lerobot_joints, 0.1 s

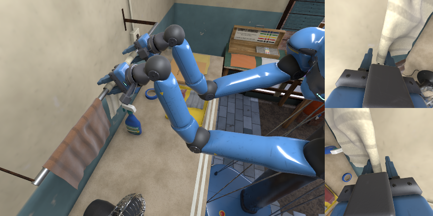R joints -17 65 90 -16 -96 -82, 763 -70 1443, 86 -3 -50, 50 -1 86, 37. L joints -9 64 93 -6 -97 -87, 767 134 1445, 87 -2 -50, -50 2 -87, 37. Torso joints 742. Base. Camera 455 525 1845, 18 -64 -75, -97 -26 -1
{"right_j1.pos": -17.1, "right_j2.pos": 64.8, "right_j3.pos": 89.6, "right_j4.pos": -16.2, "right_j5.pos": -95.9, "right_j6.pos": -82.1, "right_grip.pos": 40, "left_j1.pos": -8.8, "left_j2.pos": 63.7, "left_j3.pos": 93.1, "left_j4.pos": -6.4, "left_j5.pos": -97.0, "left_j6.pos": -87.3, "left_grip.pos": 39, "t1.pos": 741.8, "forward.pos": 0.0, "left.pos": 0.0, "turn_left.pos": 0.0}

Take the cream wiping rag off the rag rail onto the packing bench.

{"right_j1.pos": -17.0, "right_j2.pos": 64.9, "right_j3.pos": 89.2, "right_j4.pos": -16.1, "right_j5.pos": -95.2, "right_j6.pos": -82.2, "right_grip.pos": 38, "left_j1.pos": -8.8, "left_j2.pos": 63.8, "left_j3.pos": 92.0, "left_j4.pos": -6.3, "left_j5.pos": -95.8, "left_j6.pos": -87.2, "left_grip.pos": 39, "t1.pos": 742.0, "forward.pos": 0.0, "left.pos": -0.1, "turn_left.pos": 0.0}
